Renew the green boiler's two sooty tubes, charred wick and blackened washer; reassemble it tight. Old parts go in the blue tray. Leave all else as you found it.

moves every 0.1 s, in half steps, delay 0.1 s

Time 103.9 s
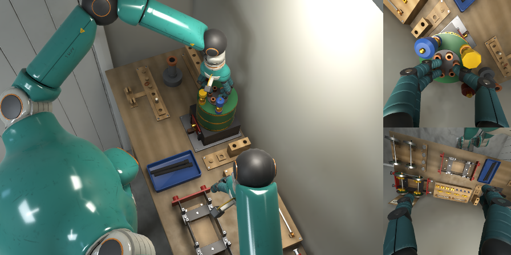C561 R526720317500600499439501579126t500425646i512574647m488574647e525689249 L520763427511599501407510535020t500519645i512482647m488482647e444679432

L498532497497500500500t500506503
hold
Lt500506504
hold
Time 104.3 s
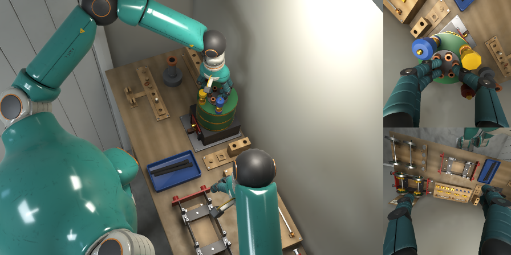C561 R526720317500600499439501579126t500425646i512574647m488574647e525689249 L519763427511599502407509535019t500518645i512482647m488482647e444679432

L500530497t500506504
L500510497
L500482497
L500450497
L499420498t500501500
L497424500t500496498
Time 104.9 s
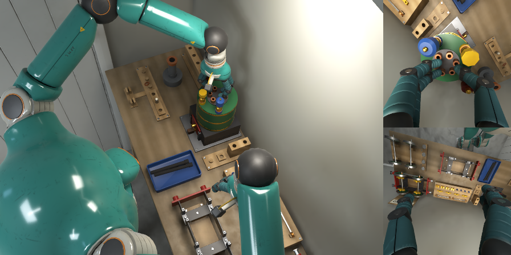C561 R527720318500600499439501579126t500425646i512574647m488574647e525689249 L520760427510600500407509535023t500523648i512482647m488482647e443677432

L500442500
L493464498498506501500t500497498
L481478495500514503500
L457492487502526506500e471480505
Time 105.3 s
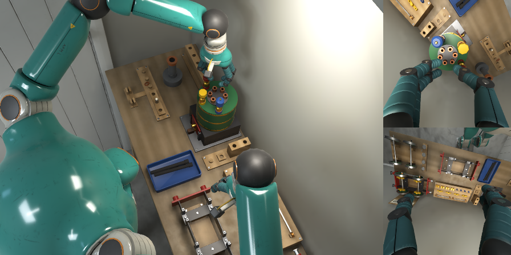C561 R527720317500600499439501579126t500425646i512574647m488574647e525689249 L518744426511599500407510536020t500520646i512482647m488482647e439672431

L438504479503538508500
L416520476497548510500
L399536474486554511500
L395552482463542508500
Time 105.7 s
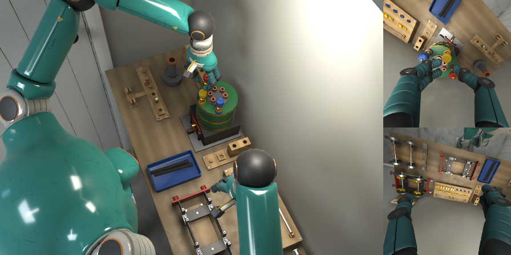C561 R526720317500600499439501579126t500425646i512574647m488574647e525689248 L505744422506600499420506560020t500519645i512482647m488482647e431668434

L400572494442524507500
L413588502424506506500
L426598506414490506500
L452596494424470503500
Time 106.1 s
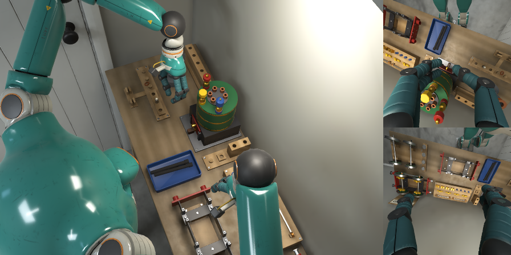C561 R526720317500600499439501579126t500425646i512574647m488574647e525689248 L484758419499592460434530569020t500519645i512482647m488482647e414682453

L478588472443450498500
L508566451466438496500e454548523
L530548444484432495500e472518509
L543534441489432493500
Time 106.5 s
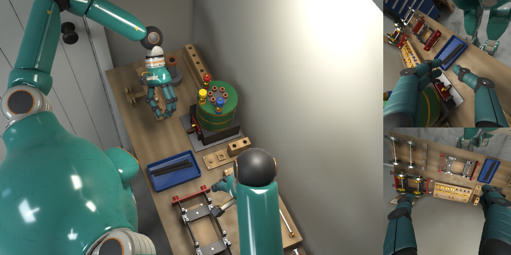C561 R526720318500600499439501579126t500425646i512574647m488574647e525689249 L479775413520566427419553525020t500519645i512482647m488482647e403701463

L548528441488432491500
L548528441483434488500
L546528439478438484500
L541528445474444482500e501640514
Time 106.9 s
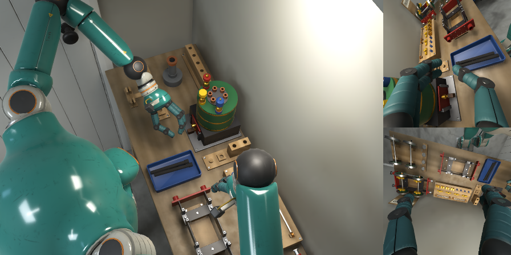C561 R527720317500600499439501579126t500425646i512574647m488574647e525689249 L490782400558556441422558478020t500519645i512482647m488482647e402708465

L539526452470448480500e500660503
L535524460470450478500e499666486
L528524471473448478500
L513528490480446480500
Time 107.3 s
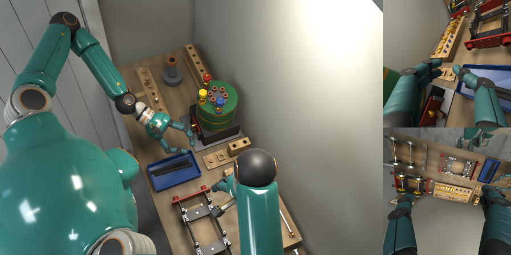C561 R527720318500600499439501579126t500425646i512574647m488574647e525689249 L498788391584536460446557439020t500519645i512482647m488482647e402739465

L498528514490444480500e478628452
L484528535498444481500e471606449
L472530549505444484500e464590450
L467530558511446484500e462578451
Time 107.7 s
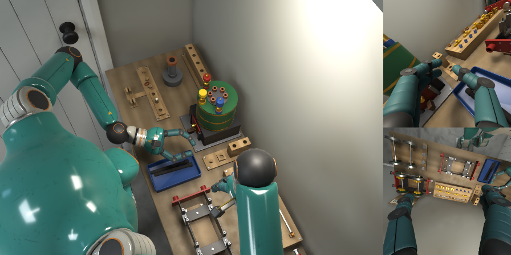C561 R527720317500600499439501579126t500425646i512574647m488574647e525689249 L499794395598521495484556419020t500519645i512482647m488482647e398767456

L471530560513452480500e465566451
L482532555510462480500e475552458
L499532551507472482500e491534469
L514532545506482488500e504520482
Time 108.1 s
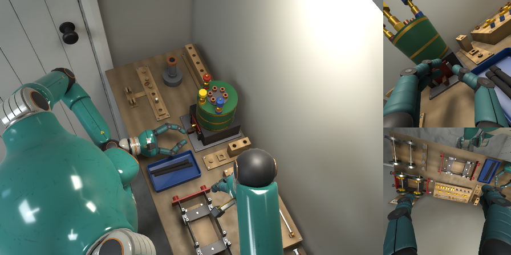C561 R526720317500600499439501579126t500425646i512574647m488574647e525689249 L493800409595507531521561424020t500519645i512482647m488482647e390781446

L524526534
L523520520
hold
hold
